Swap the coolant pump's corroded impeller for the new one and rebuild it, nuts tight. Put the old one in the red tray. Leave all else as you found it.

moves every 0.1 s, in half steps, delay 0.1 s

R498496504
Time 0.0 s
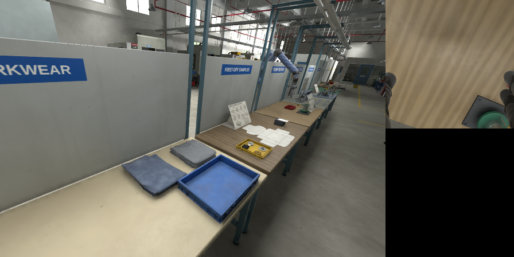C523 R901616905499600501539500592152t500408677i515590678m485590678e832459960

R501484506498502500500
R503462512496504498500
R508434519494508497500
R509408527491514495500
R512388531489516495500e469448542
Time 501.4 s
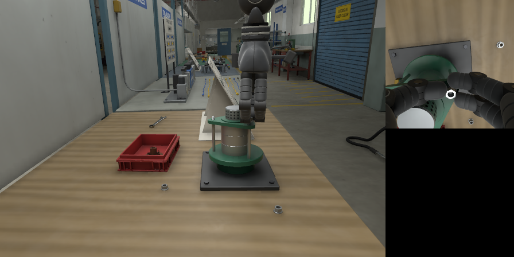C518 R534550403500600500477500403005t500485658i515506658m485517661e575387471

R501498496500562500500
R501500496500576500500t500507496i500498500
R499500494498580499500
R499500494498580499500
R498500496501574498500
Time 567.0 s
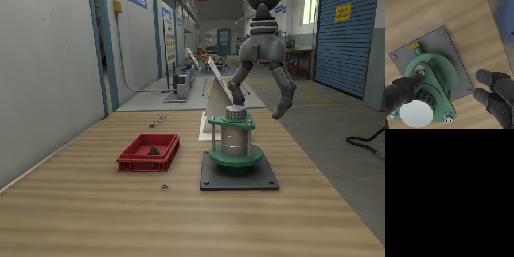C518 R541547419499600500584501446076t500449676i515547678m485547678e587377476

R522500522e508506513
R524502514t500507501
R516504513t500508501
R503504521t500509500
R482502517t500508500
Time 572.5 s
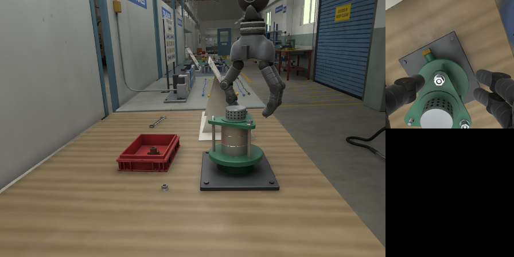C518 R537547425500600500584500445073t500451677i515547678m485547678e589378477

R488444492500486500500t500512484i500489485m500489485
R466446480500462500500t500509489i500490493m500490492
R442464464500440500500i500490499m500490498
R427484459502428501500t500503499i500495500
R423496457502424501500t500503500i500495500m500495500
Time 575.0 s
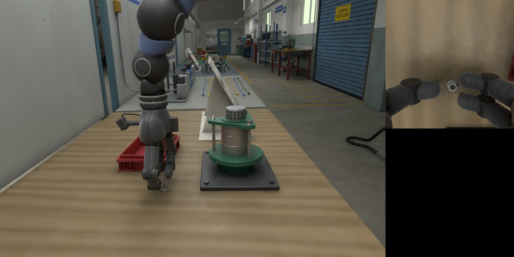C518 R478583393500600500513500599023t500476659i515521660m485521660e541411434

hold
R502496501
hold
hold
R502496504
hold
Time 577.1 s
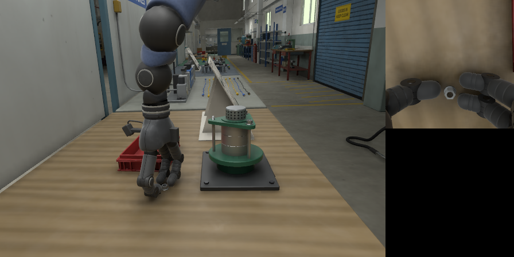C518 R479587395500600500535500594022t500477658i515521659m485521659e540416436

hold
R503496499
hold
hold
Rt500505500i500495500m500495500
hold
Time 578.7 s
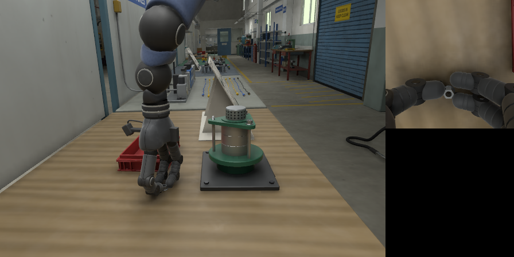C518 R479587395500600500535500594008t500482659i515510659m485515660e540416436

Ri500498499m500494497
hold
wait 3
R503494499
R503490499
R502484501
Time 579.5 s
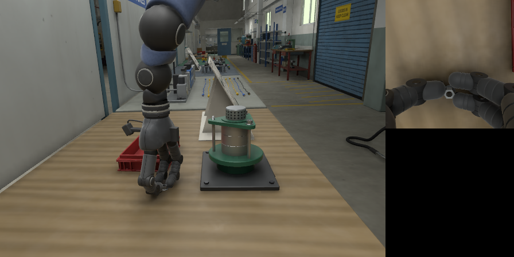C518 R479587395500600500535500594006t500483659i515508658m485515661e541415436

R502478501
R503466502
R503458502
R502468501
hold
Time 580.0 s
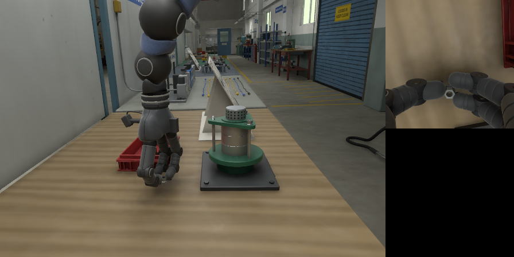C518 R479581395499600500535500594006t500483659i515508658m485515661e542410436

hold
hold
R504472501
R506442502500498500500
R508414506500494500500
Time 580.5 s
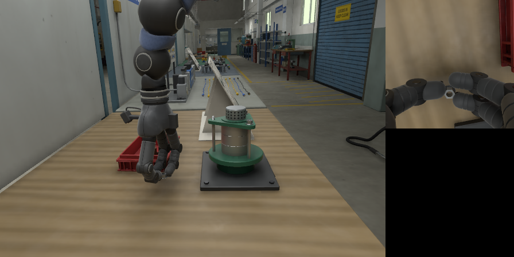C518 R479579395500600500535500594006t500483659i515508658m485515661e543408436

R515404510498490499500
R522398514498484499500
R530400520500476500500
R537404527501470498500
R542408530501464498500
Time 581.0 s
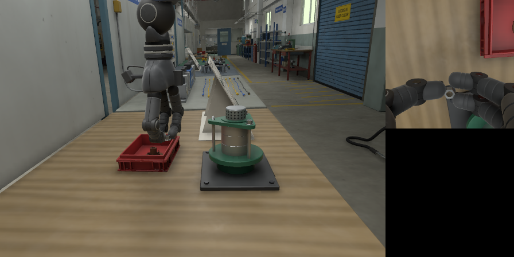C518 R484552398499600500521500598006t500483659i515508658m485515661e556382436

R555418541501454498500
R567434547500442500500
R578458556500434500500e549442501
R583478560501430498500e540456500
R583492560501428498500e534464496
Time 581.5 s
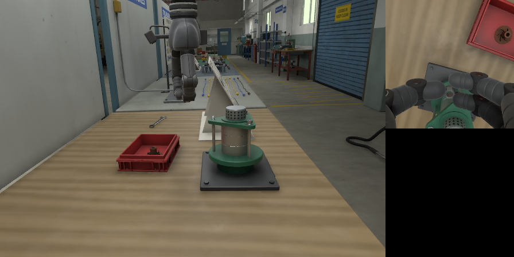C518 R498537408499600500479500598006t500483659i515508658m485515661e570365436

R578498556499432497500e526470493
R567506547498444499500
R551514536500458500500
R532524521501474498500
R515528510501488498500
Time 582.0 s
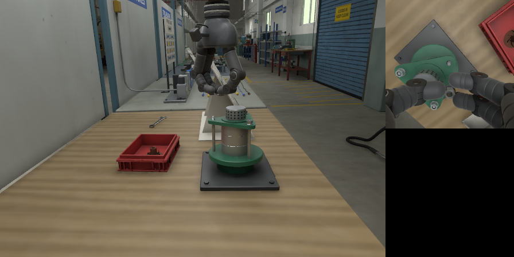C518 R516538422499600500429500570006t500483659i515508658m485515661e577357435

R507520504
Rt500505498m500493496
hold
hold
hold
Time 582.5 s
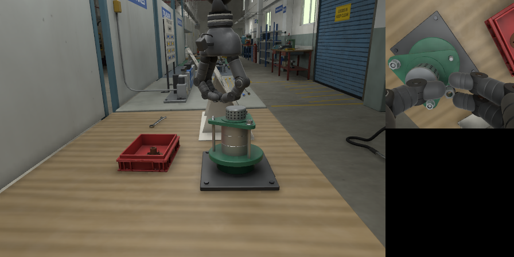C518 R517542423500600500427500568006t500483659i515508658m485515661e575359435

R488496485
R474498471
R468500465
R470506466
R483514479499500502500
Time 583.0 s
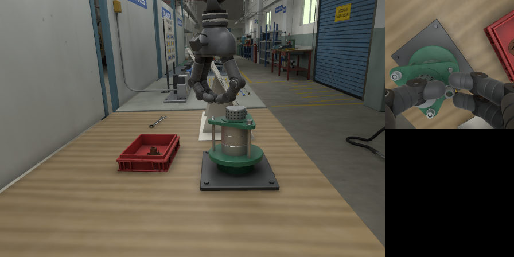C518 R513542418501600500427500569006t500483659i515508658m485515661e573361433

R496520495
R504520501
R504518501
hold
R502502501
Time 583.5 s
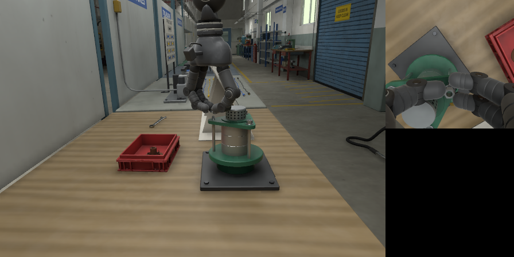C518 R510547415500600500427500569006t500483659i515508658m485515661e568365433

hold
hold
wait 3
R502500501
R502502501
R504506501
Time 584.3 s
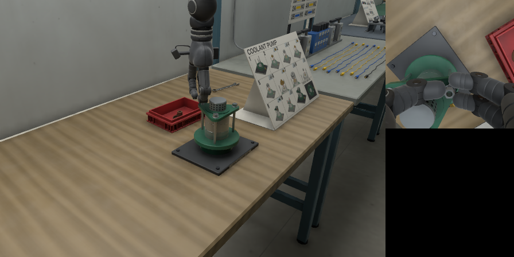C527 R507588475500600500480500598006t500483659i515508658m485515661e565405456

R504508498
R504510500
R502508500
Rt500504498i500499500m500496499
R504496498t500501500i500500501m500499502
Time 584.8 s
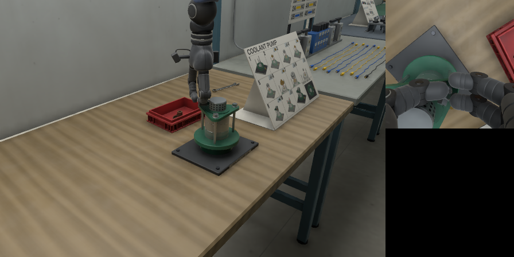C527 R507590475500600500480500598000t500487657i515508658m485511657e563407457

hold
R502496498m500499501
Ri500499500m500498500
R502498498m500497500
Rt500501500
Rm500498500
Rt500501500m500500499
Rt500499500i500502500m500501500
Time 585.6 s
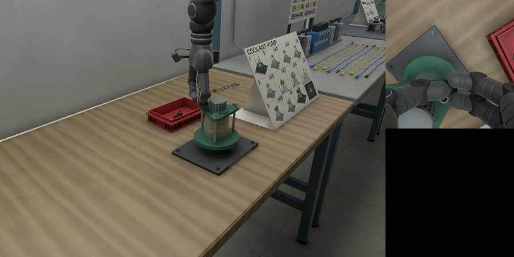C527 R507590475500600500480500598000t500488657i515507659m485511659e564407457

Rt500497500i500503500m500503500
Rt500495500i500505500m500504500
Rt500494500i500508500m500506500
Rt500492501i500511501m500508501
Ri500509501
Ri500506501
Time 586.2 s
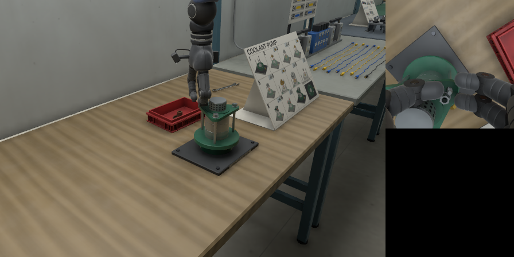C527 R507590475500600500480500598016t500480658i515517659m485519659e563407457

hold
Rm500501500
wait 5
R504496498
R504492498
R502488498
R502484500
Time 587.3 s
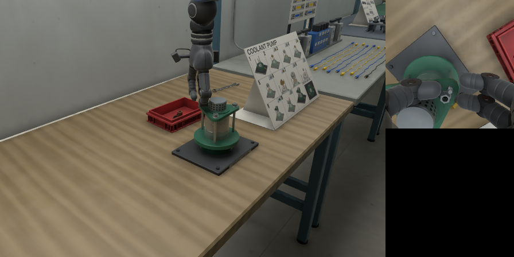C527 R508590475500600500480500598022t500477658i515521660m485521660e564407457

R504484500500504500500
R506488500500518500500
R510492500500532500500
R512494500500540500500
R512496500500540500500
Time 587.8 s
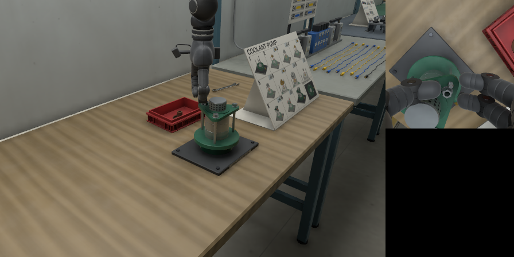C527 R509587475500600500496500600022t500477658i515521660m485521660e566405457

R512498500500540500500
R512498500500540500500
R508496500500540500500
R506496500500534500500
R504498498500520500500
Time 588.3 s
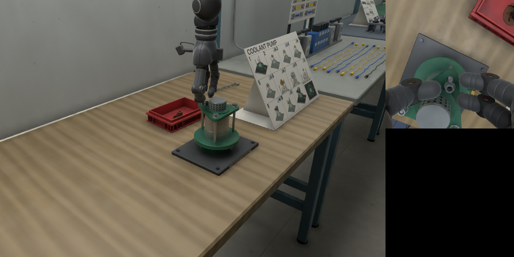C527 R510587475500600500532500595022t500477658i515521660m485521660e571406460

hold
R502496498
hold
hold
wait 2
R504498498
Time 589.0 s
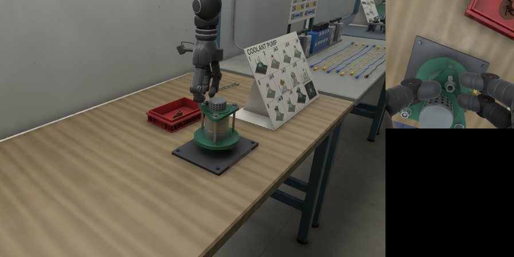C527 R511587475500600500537500593022t500477658i515521660m485521660e572406461

hold
hold
R502500500500508500500
R500504500500514500500
R500508500
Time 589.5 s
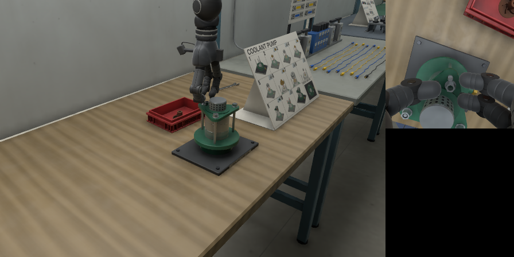C527 R511588475500600500540500591022t500477658i515521660m485521660e572407461

R502508500
R504508500
R504506500
hold
R502498498
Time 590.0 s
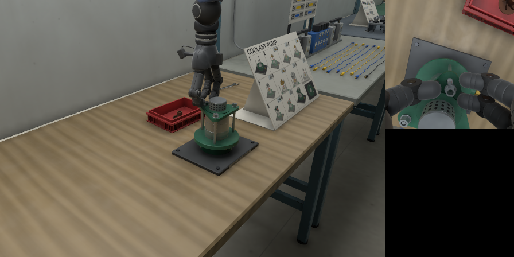C527 R511590475500600500543500590022t500477658i515521660m485521660e571409463

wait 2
Rt500505500i500496500m500496500
Ri500495500
Rt500505500i500495500m500496500
Rt500503500i500495500m500496500
Rt500503500i500495500m500496500
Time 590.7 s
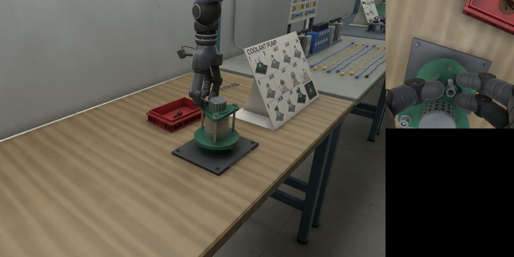C527 R511590475500600500543500590013t500482658i515517660m485518660e570409463

Rt500503500i500495500m500496500
R502494500t500504500i500495500m500496500
R502490500t500504500i500495500m500501500
R502486500t500500499i500500499m500499500
R502484500t500501498i500500499m500497498
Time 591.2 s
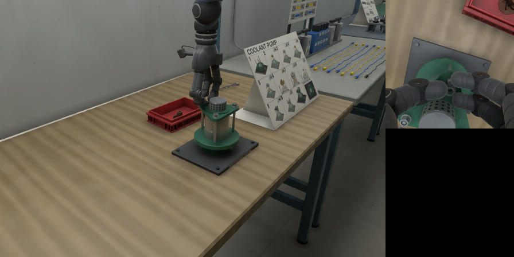C527 R511590475500600500543500590004t500486659i515510660m485515661e571409463

R502484498t500502498i500499499m500496498
R502484498498498500500m500496499
R500488500500480500500t500502499m500497499
R496494500500458500500
R492498498500442500500
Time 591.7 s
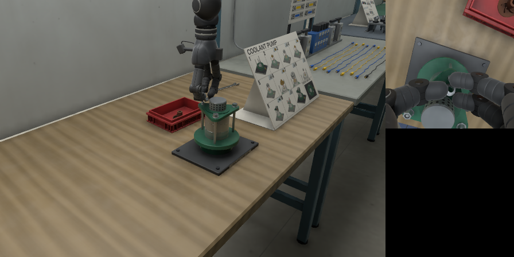C527 R510587475500600500538500593003t500486658i515508659m485514661e572406461

R492498498500434500500t500502499m500496498
R492496498500436502500t500503499i500499500
R494496498500446502500m500495498
R498496498500470502500t500504498
R502498500500490500500i500499499m500494497
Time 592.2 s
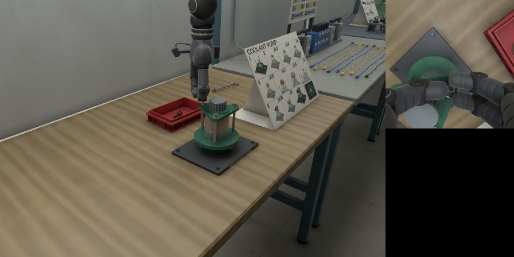C527 R508587475500600500485500599002t500486658i515508659m485514661e565404456

Rm500495497
Rt500502499i500501500m500496498
R504492498t500501499i500501501
R504470498
R498446496500502500500
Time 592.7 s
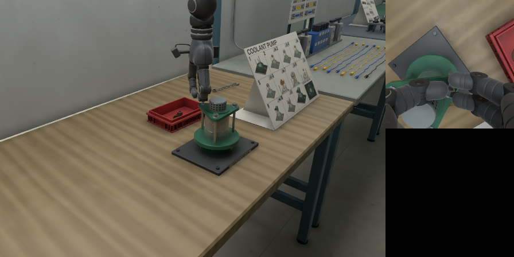C527 R508587475500600499480501598002t500486658i515508659m485514661e565404455

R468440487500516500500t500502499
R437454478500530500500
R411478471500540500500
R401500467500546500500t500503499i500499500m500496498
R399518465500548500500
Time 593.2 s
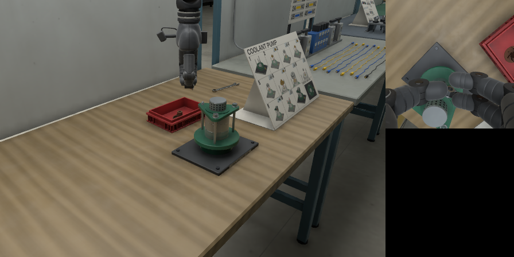C527 R496576471500600500499500600003t500486658i515508659m485514661e565401452

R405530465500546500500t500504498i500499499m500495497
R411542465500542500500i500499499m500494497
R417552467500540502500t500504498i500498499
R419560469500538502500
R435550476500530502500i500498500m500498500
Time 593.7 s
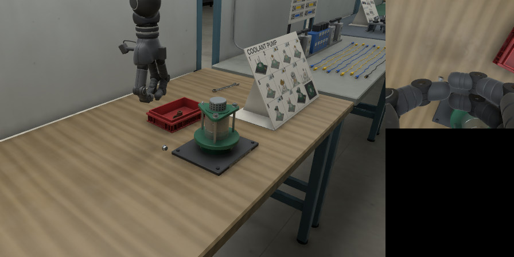C527 R470585462501600500538500592000t500490657i515507658m485509658e550418457

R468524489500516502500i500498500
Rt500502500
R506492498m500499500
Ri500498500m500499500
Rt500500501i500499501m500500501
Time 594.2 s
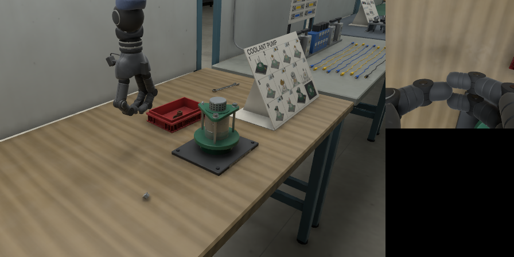C527 R462592459500600500551500586000t500492657i515505659m485507658e544427460

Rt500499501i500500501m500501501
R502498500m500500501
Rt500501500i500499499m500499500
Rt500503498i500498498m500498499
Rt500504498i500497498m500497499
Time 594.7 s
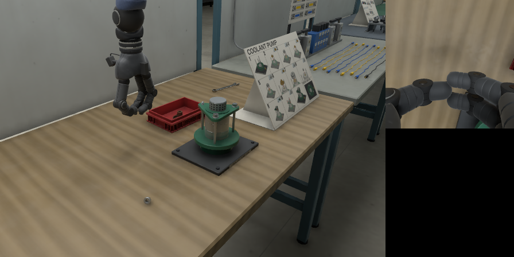C527 R462592459500600500551500586000t500491658i515505660m485507659e544427460

R506498490500506500500t500498503i500504504m500504504
R509500478500512500500t500480515i500522514m500521514
R513504468500518500500t500468518i500529515m500529515
R517504463500522500500t500466513i500536513m500534513
R519506457500526500500i500524506
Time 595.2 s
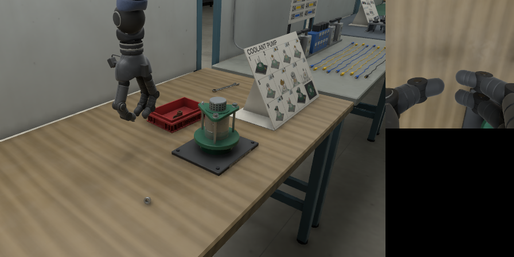C527 R463593455500600500557500582027t500474671i515523672m485524672e544428461

R518506449500530500500m500513503
R520508445500532500500
R522510443500534500500t500498500
R522510443500534500500
R522508445500532500500
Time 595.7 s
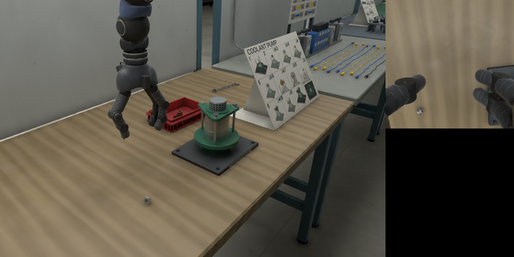C527 R468596441500600500579500561072t500452677i515547678m485547678e545432464

R522508445500532500500
R522508443498532500500
R522508445498532500500
R522508445500532500500
R522510443500534498500
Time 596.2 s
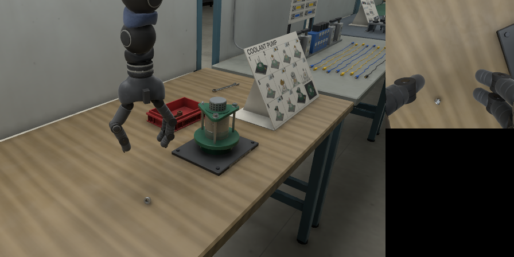C527 R473599427499600500594500535073t500451677i515547678m485547678e544438467

R520510443500534498500
R520512445498532500500
R520516449500530500500
R519520455500526500500
R517524461500522500500
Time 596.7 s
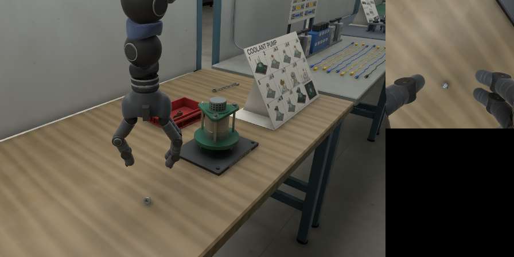C527 R477603414500600500600500509073t500451677i515547678m485547678e542446469

R511524472498516500500
R509524482500510500500
R508524488500506500500e486534502
R506522492500504500500
R504518496
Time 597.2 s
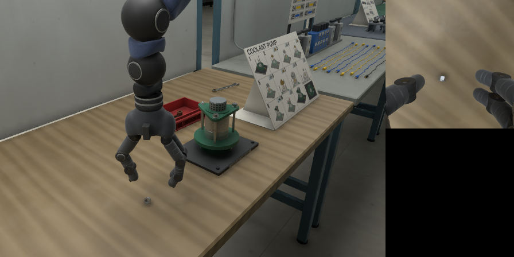C527 R480610408500600500600500495073t500451677i515547678m485547678e538456470

R502514496
R502508498
hold
hold
hold
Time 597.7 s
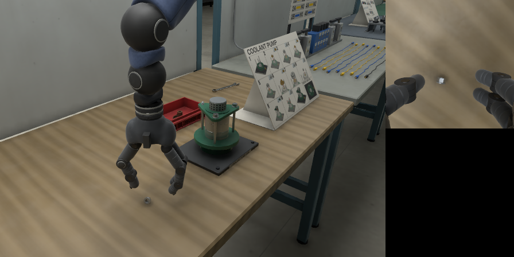C527 R480614407500600500600500494073t500451677i515547678m485547678e537460471

R522500485500516500500
R539506473500528500500
R543512471500528502500
R533514477500520502500
R520508485500512500500
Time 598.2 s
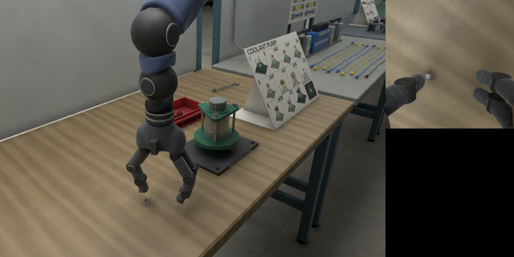C527 R486616402500600500598501478073t500451677i515547678m485547678e537462472

hold
hold
hold
R502500500
R502504500
R504508500
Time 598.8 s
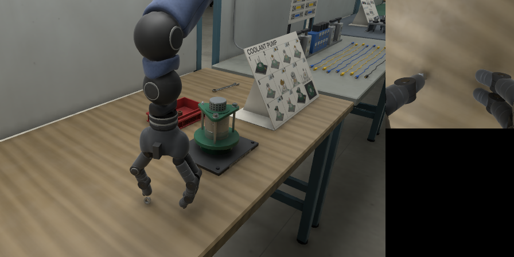C527 R487617401500600500597500475073t500451677i515547678m485547678e537465472

R504510500
R502508500
R504496500
R504494498
hold
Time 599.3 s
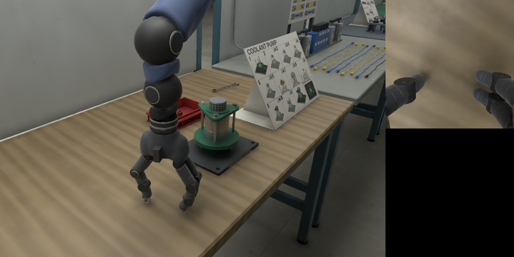C527 R488619401499600500597501475074t500451677i515547678m485547678e537466473

hold
hold
hold
R502498498
R502498494
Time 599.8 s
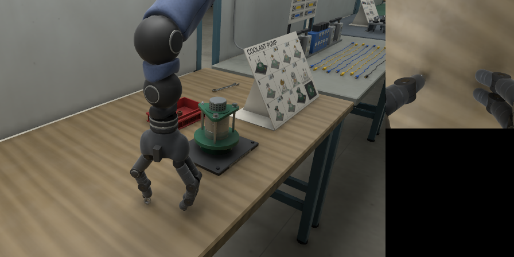C527 R488618401500600500597500475073t500451677i515547678m485547678e537466473

R502496492
R500496492
R500498492t500500499
R500498492
R502498494
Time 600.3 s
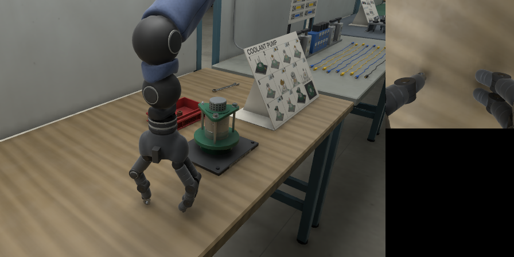C527 R487618400500600500597500475073t500451677i515547678m485547678e536469473

R502498494
R500498492
R500500492
R502500494t500499501
R502500494
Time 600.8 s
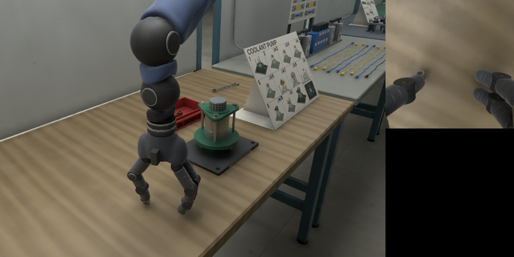C527 R487619398500600500597500475073t500451676i515547678m485547678e536472473

R502502494t500500501
R502502494
R502500490
R499496484
R499486482
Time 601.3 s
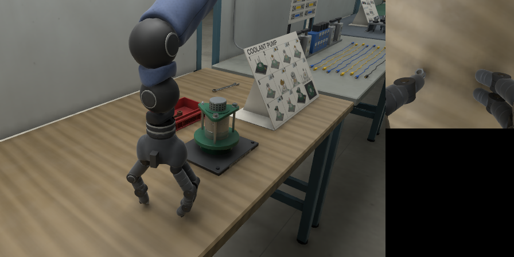C527 R486619396499600500597501475074t500451677i515547678m485547678e536475474

R496472488
R482460509
R465454527
R453468536
R453486534
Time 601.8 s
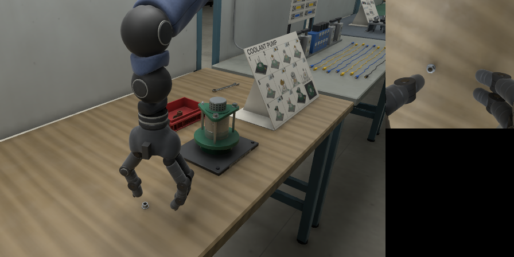C527 R482612397500600500597500475074t500451677i515547678m485547678e536472473

R471498521
R490498508
hold
hold
hold
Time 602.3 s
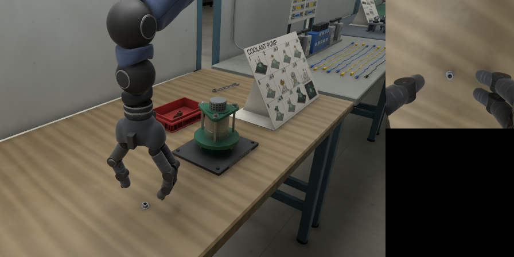C527 R475611402500600500597500475074t500451677i515547678m485547678e536471473

hold
R502502500t500507491i500491487m500492488
R502506500500502500500t500511486i500487482m500488482
R502510500t500512483i500489485m500489484
R502512500500502500500t500510489i500490493m500490492
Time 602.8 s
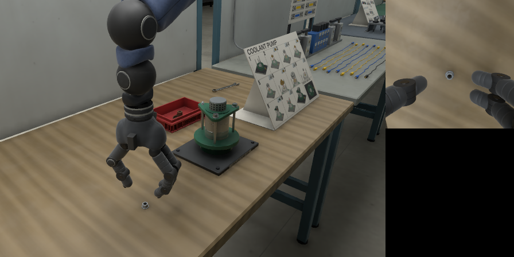C527 R475612402500600500597500474057t500458669i515537666m485538668e536472473

R504514502500502500500t500506495i500490499m500489498
R504514502t500503499i500494500m500489500
R504512500500502500500t500503500i500495500m500495500
R502512500t500506501i500496500m500496500
R502510500t500506500m500498500
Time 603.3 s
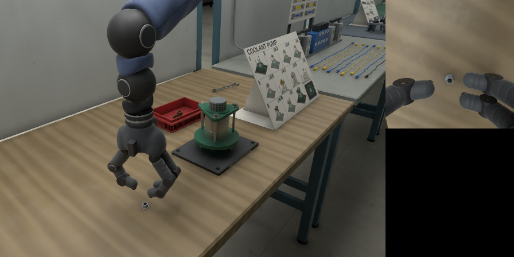C527 R475616402500600500596500473033t500469658i515525660m485523660e536476474

R502510500t500504500
R502508498t500499500
R502508498500502502500t500501499i500498499m500498499
R502508500t500503500i500499500m500501500
R504508500t500502500i500499500m500499500
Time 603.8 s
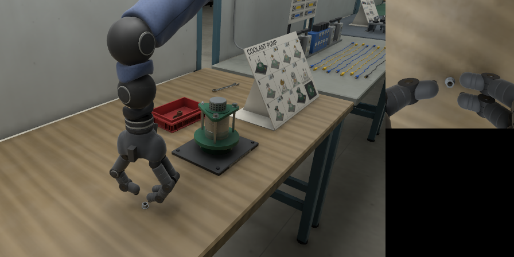C527 R475620402500600500596500472025t500474659i515522660m485521660e536481475

R504506500t500502500i500501500m500501500
R502504500
R502504500
R504504498
hold
